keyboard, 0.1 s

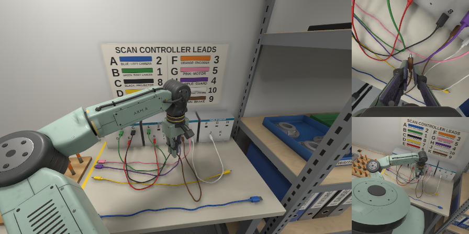R -5 390 416, -3 100 2, 79 1 62, 12. Base. Camera 490, 0 49 87, 100 0 0

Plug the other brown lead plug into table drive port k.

> d26 r4 w12 e4 x12
